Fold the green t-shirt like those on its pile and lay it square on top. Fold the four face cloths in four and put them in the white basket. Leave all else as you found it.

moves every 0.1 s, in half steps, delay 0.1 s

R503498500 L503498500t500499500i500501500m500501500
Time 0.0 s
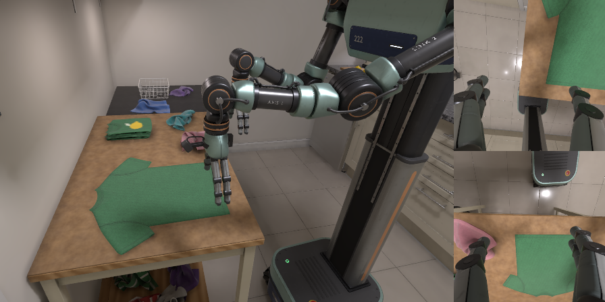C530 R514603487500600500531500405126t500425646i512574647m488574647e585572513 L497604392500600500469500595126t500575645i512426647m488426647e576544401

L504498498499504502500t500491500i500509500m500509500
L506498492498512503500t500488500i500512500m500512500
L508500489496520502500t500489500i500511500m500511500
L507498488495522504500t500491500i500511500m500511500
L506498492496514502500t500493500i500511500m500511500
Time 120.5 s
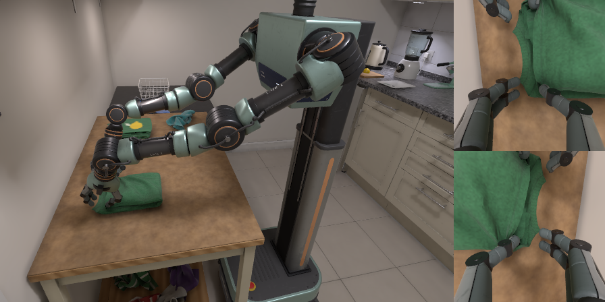C530 R396647449480591463415465460030t500476645i512524646m488523647e478574502 L405646415464590523593535508031t500524646i512477647m488477647e503574411

R476488495495500514500 L478488493498500516500
R486476499496500509500 L486476492500500510500
R495466504496500505500 L495466494
R499464504 L502462494499500502500
R501466506 L505466496
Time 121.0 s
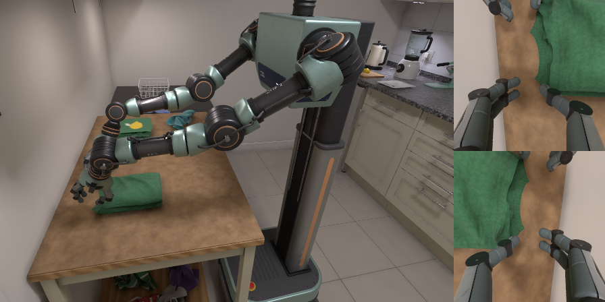C530 R390642448472587459418456462030t500476645i512524646m488523647e479575502 L399641413456587523590544507031t500524646i512477647m488477647e502573410

R501472506 L507474498
R502484504 L506484499
R503492502 L503492500
hold
hold
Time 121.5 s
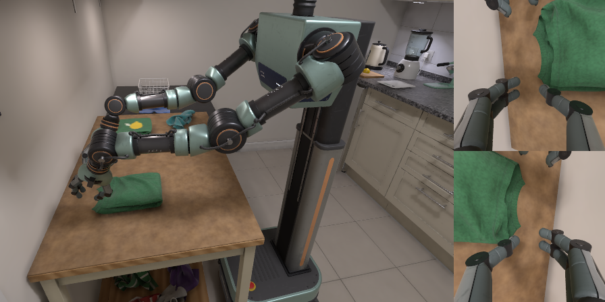C530 R390637449472587459418456462030t500476645i512524646m488523647e480576503 L399637412456587522590544507031t500524646i512477647m488477647e504575411

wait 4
L503496500
hold
hold
hold
B500500504
B499500516
B497499533
B495498548
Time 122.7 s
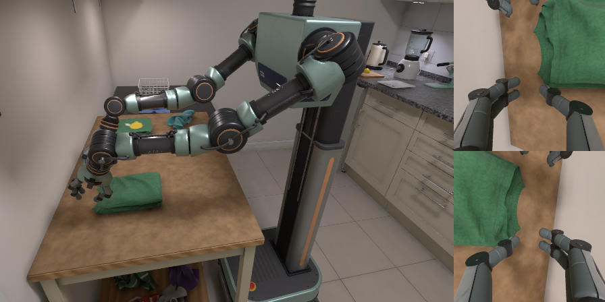C530 R390637445473587458419456461030t500476645i512524646m488523647e479576501 L401637409455587521590544509031t500524646i512477647m488477647e505575409

B494498559
B494499565
B494499566
B495498561
L500498503 B496498553
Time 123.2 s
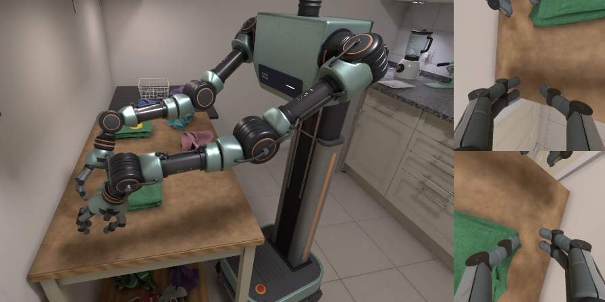C530 R405637408483587454430456444030t500476645i512524646m488523647e479576482 L423637375452587511585544528031t500524646i512477647m488477647e525575399

B497499538
B498500522
hold
hold
hold
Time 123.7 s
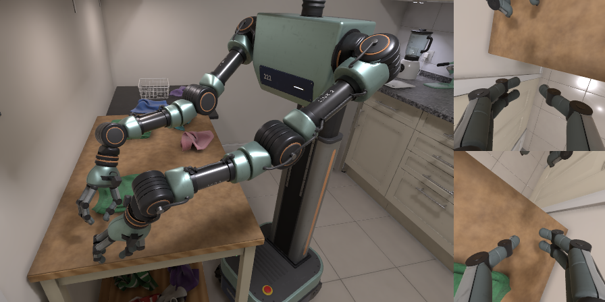C530 R416637389489587452437456436030t500476645i512524646m488523647e481576472 L438637359451587505581544539031t500524646i512477647m488477647e536575394

hold
hold
hold
R502496507500502500500t500496500i500504500m500504500 L510494500497506498500
R501496513503504500500t500488500i500512500m500513500 L517492497494514495500
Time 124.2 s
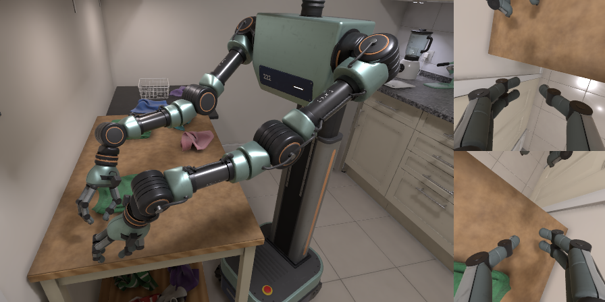C530 R416637389489587452437456436030t500476645i512524646m488523647e481576472 L437637359451587505581544539031t500524646i512477647m488477647e536575394

R501496518506506499500t500480500i500520500m500520500 L524492495489522495500
R502496521506510499500t500475500i500525500m500526500 L531490495486528492500
R503496522506510499500t500475500i500528500m500528500 L532490496485528489500
R502496524507510498500t500480500i500524500m500524500 L531490495484528488500
R502496524507510498500t500486500 L530490497485530489500
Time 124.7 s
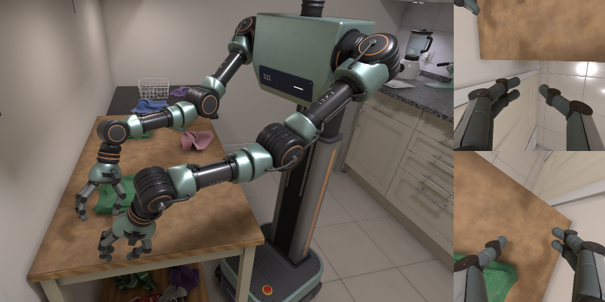C530 R415637394486589456432459438081t500450646i512549647m488549647e483579473 L444635358458591506590541516031t500524646i512477647m488477647e537577395

R502498524507508498500t500490499m500507499 L530490497485530489500
R502498524506508499500t500494500 L530492497484530491500
R502496524506510499500t500497500 L529492501484530491500
R504496525507510498500t500499500 L526492502485528489500
R504496525507510498500t500501500 L526492502485528489500
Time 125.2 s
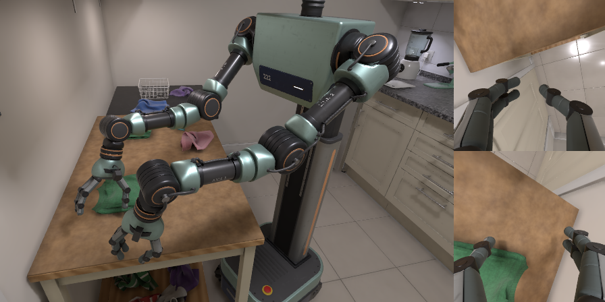C530 R415637400485592463426464443112t500434645i512564647m488564647e485582475 L451634356468595502593532484031t500524646i512477647m488477647e539580396

R504498525506508499500 L528494503485530489500
R504498525506508499500 L526496504484530488500
R504498525507510498500 L525496506483530490500
R504496525507510498500 L524496508484530491500
R506498526507510498500 L522496507490532493500
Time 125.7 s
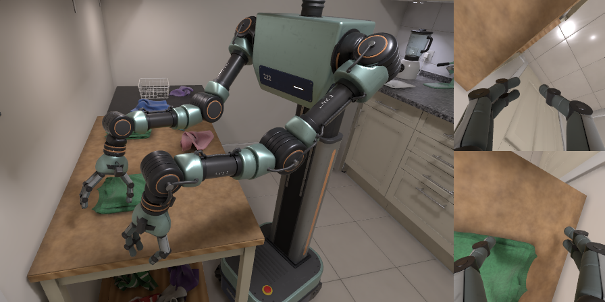C530 R416637407483594470421469447112t500435645i512564647m488564646e486585477 L458633357478597496587518454031t500524646i512477647m488477647e540583400

R505498524506510499500 L524498508495534496500
R505498524506508499500 L525498506497534498500
R507496525507508498500 L524498508497534498500
R506498526507510498500 L524498508498534499500
R506498526507510498500 L523498509498534499500
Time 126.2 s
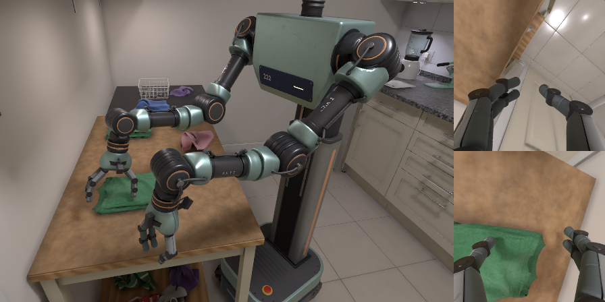C530 R417637414483596477416474453112t500435645i512564647m488564646e488587479 L464632359480598497569512428031t500524646i512477647m488477647e544587402

R506498526507508498500 L523498509498536499500
R507498525505508496500 L523498509498534499500
R507500525506508495500 L521500508498534499500
R506500526506508495500 L521498508497534498500
R506502526505508494500 L520498510497534498500
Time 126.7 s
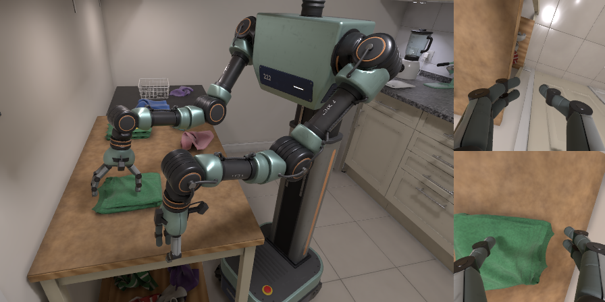C530 R418637421485598484411479459112t500435645i512564647m488564646e489589481 L470633361481598502541510409031t500524646i512477647m488477647e548590403

R507504528505508494500 L522500511500534497500
R509504529506508495500 L521500513498536499500
R510504527506508495500 L521498513498536499500
R510504527506508495500 L521498513498534499500
R509506529505508494500 L521500513497532498500
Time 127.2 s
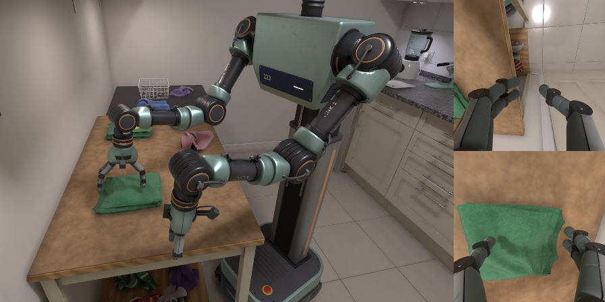C530 R420638428489599491407486465112t500435645i512564647m488564646e489590483 L476633364483598506509507401031t500524646i512477647m488477647e550592404

R509506529505508494500 L518500513497534498500
R510506527506508495500 L518500516498536499500
R510506527506508495500 L517500517498534499500
R510506524505506494500 L517502517498532499500
R507504520504504495500 L513500512498526499500
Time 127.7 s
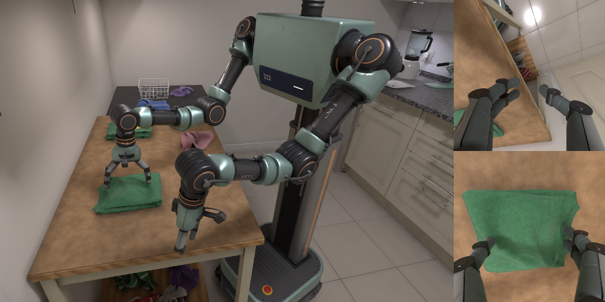C530 R422641436494600497404493472112t500435645i512564647m488564646e489592486 L481633368487599508476505403031t500524646i512477647m488477647e552594406

R507502515504504498500 L510500510498520499500
R506500509
hold
R502498501 L502498501500500500500
hold
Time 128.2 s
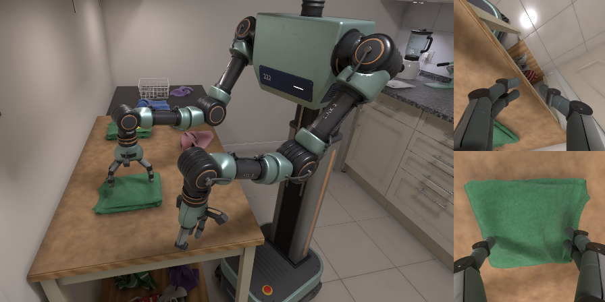C530 R423642439496600499403496474112t500435645i512564647m488564646e489593488 L483634369489599509462504408031t500524646i512477647m488477647e553595408

hold
hold
R500498500
L500498500
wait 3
R503512500
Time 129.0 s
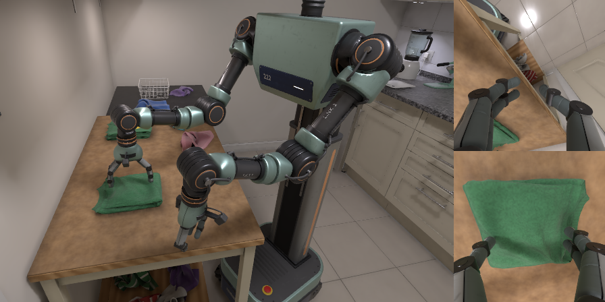C530 R423642439496600499403496474112t500435645i512564647m488564646e489592488 L482634369489599509462504408031t500524646i512477647m488477647e553595407

R503524500
R503528500498502499500
R503526500497502500500
R503514500499500502500
R503504500
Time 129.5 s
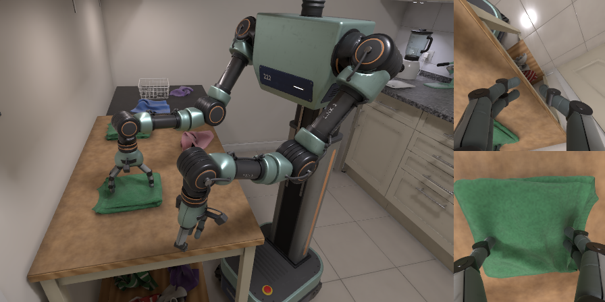C530 R423648439497600498403496475112t500435645i512564647m488564646e489593488 L482634369489599509462504408031t500524646i512477647m488477647e553595407

hold
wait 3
R502498501
R502502501
hold
R502502501
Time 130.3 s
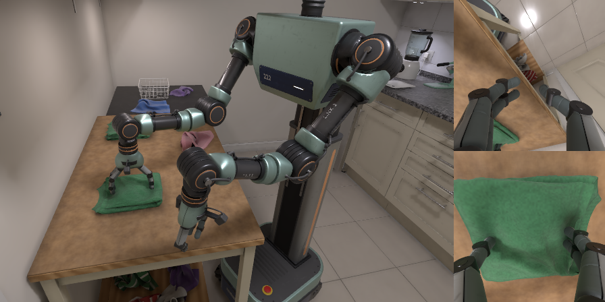C530 R423649438496600498403496475112t500435645i512564647m488564646e489593488 L482634369489599509462504408031t500524646i512477647m488477647e553595407

R502502501
R502502501
R502502501
R502502501
R502502501
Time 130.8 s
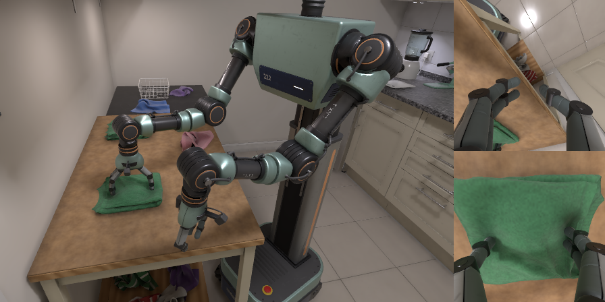C530 R423650438496600498403496475112t500435645i512564647m488564646e489593488 L482634369489599509462504408031t500524646i512477647m488477647e553595407

R502502501
R502504501
hold
R502500501
hold
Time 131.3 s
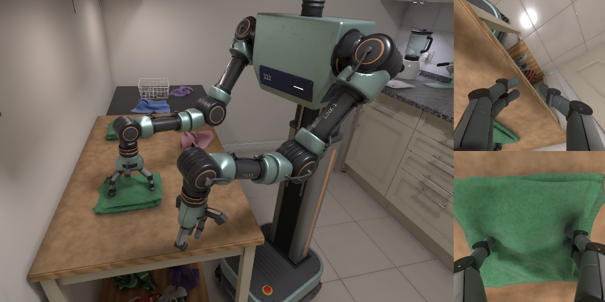C530 R423651438496600498403496475112t500435645i512564647m488564646e489593488 L482634369489599509462504408031t500524646i512477647m488477647e553595407

hold
R502500501500498500500
R503500502500494500500
R504502505500490500500
R505502506500486500500
R505500506499484502500t500499500
R507502508499482502500
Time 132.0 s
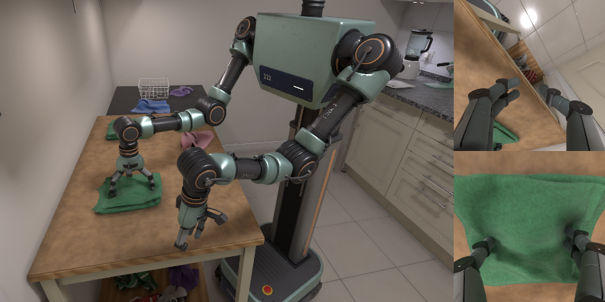C530 R424651439497600498405496468112t500435645i512564647m488564646e489593488 L482634369489599509462504408031t500524646i512477647m488477647e553595407

R507502508500480500500i500499500
R506502509502480501500
R506502509502482501500
R507502508500482500500
R505504506500482500500
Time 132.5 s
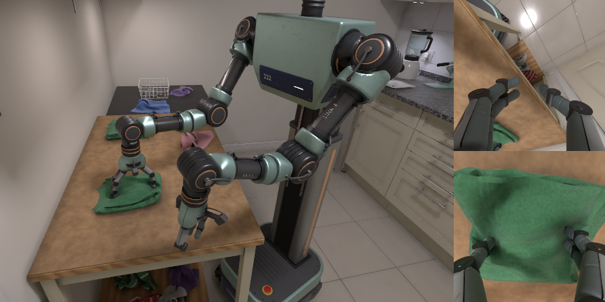C530 R425652440497600498412496453112t500435645i512564647m488564646e490594490 L482634369489599509462504408031t500524646i512477647m488477647e553595407

R505502506500484500500i500499500
R504502505500490500500
hold
hold
Ri500498500
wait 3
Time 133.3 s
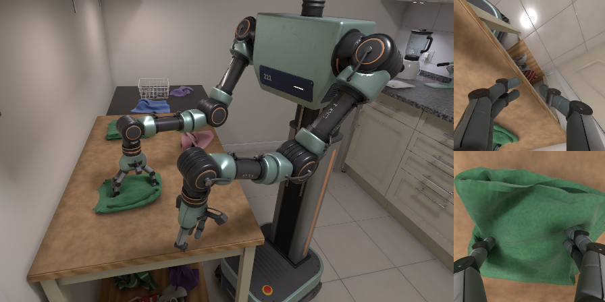C530 R425652441497600497417496444112t500435645i512564646m488564646e491595490 L482634369489599509462504408031t500524646i512477647m488477647e553595407

hold
R503502502499500502500t500501500
R502502501499504502500t500501500m500499501
R500502500500510500500
R500502497500514500500
R501502496499516502500t500500501i500499501
R499502494499516502500i500500501m500500499
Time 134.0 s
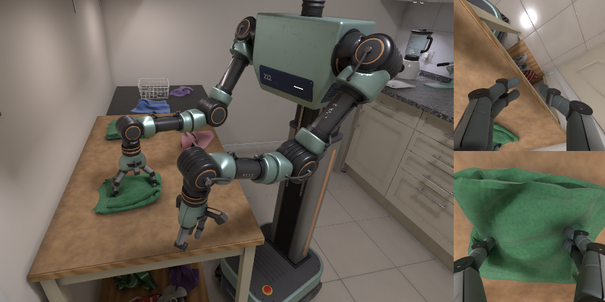C530 R425652441497600498413496451112t500434645i512563646m488564647e490595490 L482634370489599509462504408031t500524646i512477647m488477647e553595407

R499502494499516502500t500501501
R499502494499518502500
R499502494499518502500t500503501
R500502493499518502500
R500502493499518502500t500504501
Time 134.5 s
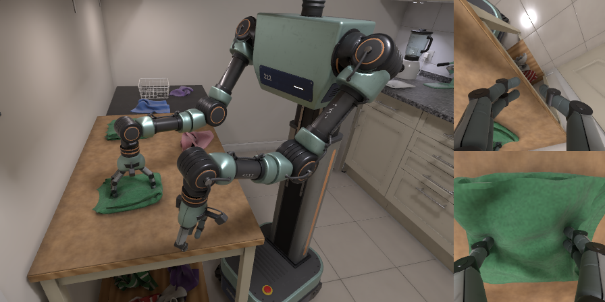C530 R424652440497600498407496464114t500433645i512563647m488564646e490594489 L482634370489599509462504408031t500524646i512477647m488477647e553595407

R499502494499518502500i500501499
R499502494499516502500t500505500
R499500494499512502500m500500501
R501500496499508502500
hold
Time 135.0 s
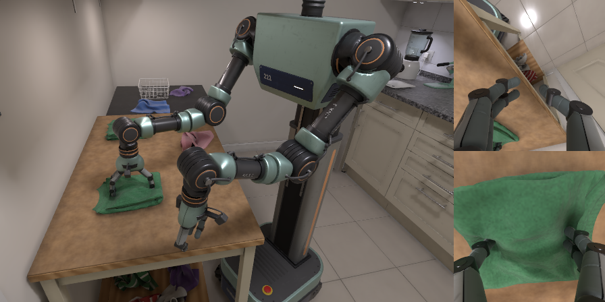C530 R423652439497600499403497476111t500435645i512564646m488564646e489593488 L482634369489599509462504408031t500524646i512477647m488477647e553595407

Rt500503501
hold
Rt500502501
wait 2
R500496500
R500488500t500501501
R500476500500500500500
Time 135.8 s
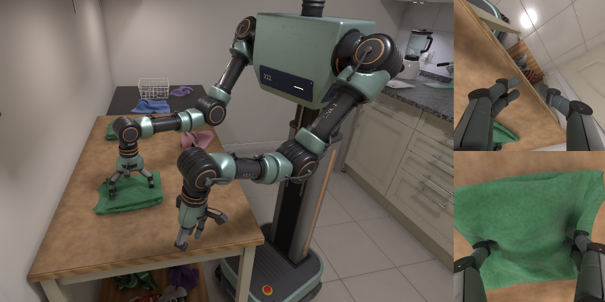C530 R423651439497600499403496477110t500436646i512564646m488564647e489593488 L482634369489599509462504408031t500524646i512477647m488477647e553595407

R502464501500498497500
R502458501t500499500
R502458501501500498500t500498499
R500464500502498497500
R500472500
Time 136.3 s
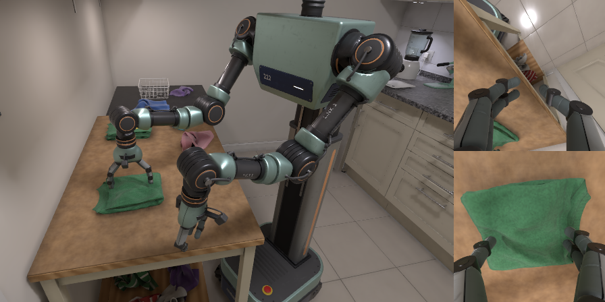C530 R423642438498600499403498476111t500436646i512564646m488564647e488592487 L482634369489599509462504408031t500524646i512477647m488477647e553595407

R502484501
hold
hold
R502498501
B498500495
B493500482
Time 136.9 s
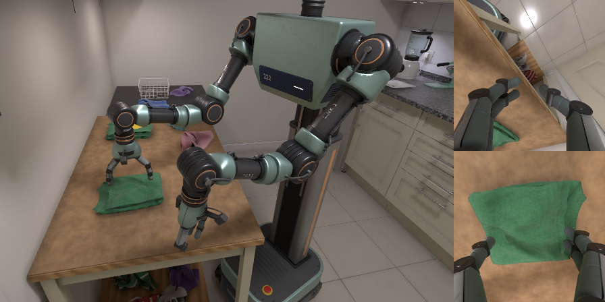C530 R423639438499600500403499475112t500435645i512564646m488564647e487591486 L482634369489599509462504408031t500524646i512477647m488477647e553595407

B486501465
B480502451
B476503441
B474503436
B475503436
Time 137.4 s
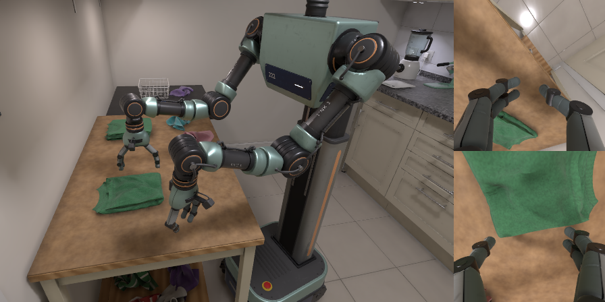C530 R426639464499600500401499489112t500435645i512564646m488564647e496591503 L474634388491599511449505414031t500524646i512477647m488477647e550595415

B477502442
B482502453
B487501467
B494501484
hold
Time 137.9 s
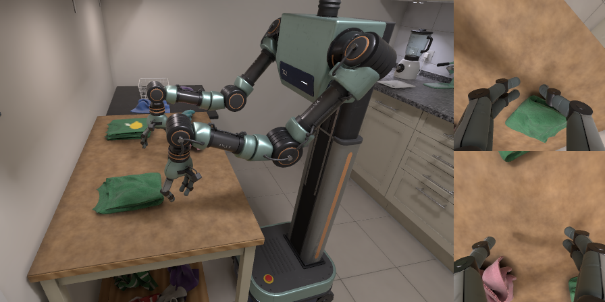C530 R436639500499600500400499509112t500435645i512564646m488564647e512591523 L468634415493599512433504426031t500524646i512477647m488477647e547595426

hold
hold
hold
hold
R504496498499498502500t500507500i500493500m500495499 L502496501500492500500t500505500i500494500m500495500
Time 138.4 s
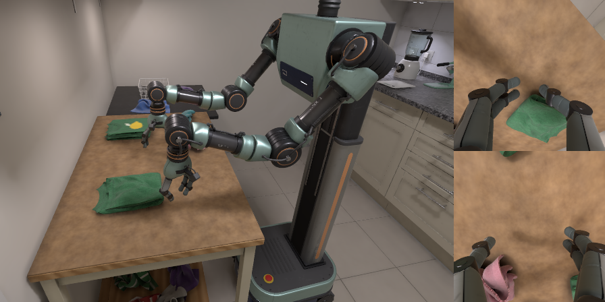C530 R436639500499600500400499510112t500435645i512564646m488564647e512591524 L468634415493599512433505426031t500524646i512477647m488477647e547595427

R501496491499496502500t500513500i500487500m500489499 L497498500501484498500t500506500m500494500
R502496487497494500500i500487500m500489499 L494500501502476497500t500505500m500495500
R503494485497492500500t500508500i500487500m500488500 L494500501504470498500
R503492485497492500500t500504500i500487500m500487500 L495498504504466498500
R503492485496492502500t500504500i500487500m500487500 L495496504502466497500
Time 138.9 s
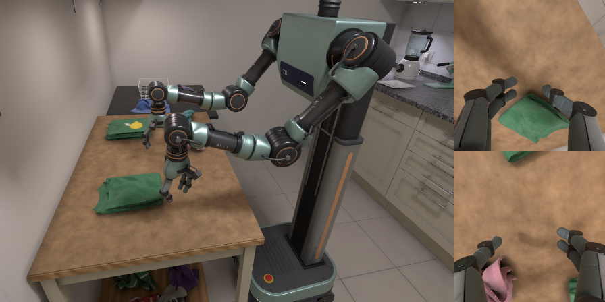C530 R436639498499600498400499505088t500447645i512551646m488553646e513591523 L467634415493599513447507416041t500530646i512472647m488471647e546594426

R505494484496492502500t500505500i500487500m500487500 L493496502502466497500
R505496484497492500500t500508500i500488500m500488500 L493498502504466498500
R503496482497492500500t500509500i500490500m500488500 L495498504505466496500
R503494482496492502500t500509500i500495500m500495500 L495498504504466495500
R505494484496490502500t500510500i500496500m500495500 L494498505502466497500
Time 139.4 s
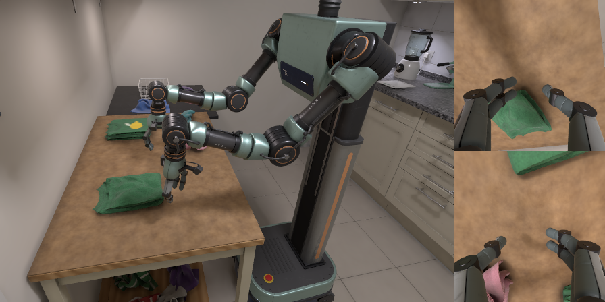C530 R436638493498600495400498498061t500455645i512533646m488534646e513590521 L465634416492599514477511403042t500530646i512471647m488471647e545593426

R505496484496490502500t500512500 L494498505502466497500
R505496484496492502500t500503500i500497500m500497500 L494498505504466498500
R505496484497492500500t500511498i500490498m500489498 L494498505504466498500
R502496484497492500500t500501500i500499500m500500501 L494498505502466497500
R502496484496492502500t500511498i500494499m500494499 L492498504502466497500
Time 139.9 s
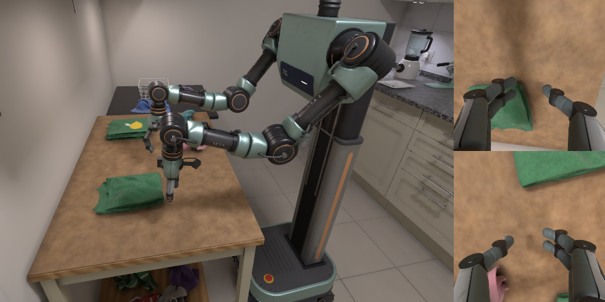C530 R437637488497600492401496489044t500467645i512528646m488528646e514590519 L462634418491599514510515402042t500530646i512471647m488471647e544593427

R505496484496492502500t500500501i500504501m500504501 L494498505505466496500
R505498484497492500500i500504501 L495498506505468496500
R504498481497492500500 L494498505502466497500
R503496482496492502500 L492498507502466497500
R503496482496492502500i500501500 L492498507505466496500
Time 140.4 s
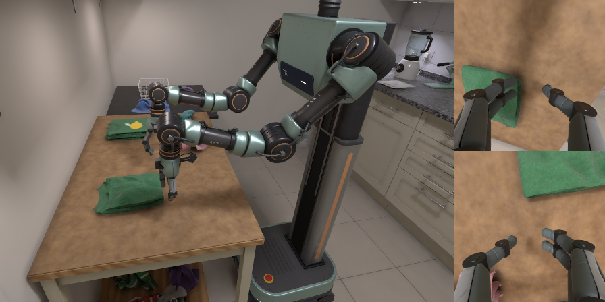C530 R437637483497599488402495482040t500471645i512528647m488528646e514590516 L460634419490599514542517411042t500530646i512471647m488471647e542591428

R505498484496492502500 L494500505505466496500
R505498484496492502500 L494500505507466498500
R505498484496492502500 L494500508507468498500
R504498481496492502500 L492500507507468498500
R504500481495492504500 L491500509507468498500
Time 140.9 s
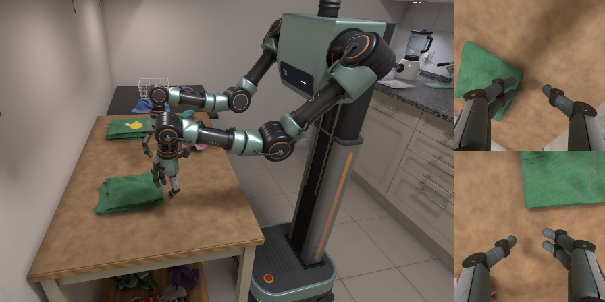C530 R438637478496599484404492475041t500470646i512529647m488528646e515589515 L457634421489598515569519430042t500530646i512471647m488471647e541590428

R503500482495492504500 L491502509508466496500
R505500484496492502500 L493502510508466496500
R506500482496492502500 L494504508507466498500
R504500481496492502500 L493504510507466498500
R504500481496492502500 L495504511507468498500
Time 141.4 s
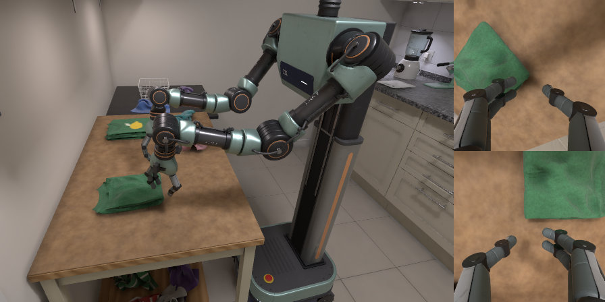C530 R438637473495598480406489468041t500470646i512529647m488528646e516589513 L454635423486597518588520457042t500530646i512471647m488471647e540590428

R503500482495492504500 L493504510507468498500
R505500484495492504500 L493506510508468496500
R506500482496494502500 L492504511508466496500
R504502481496492502500 L492504511507466498500
R504502481496492502500 L493504510507468498500
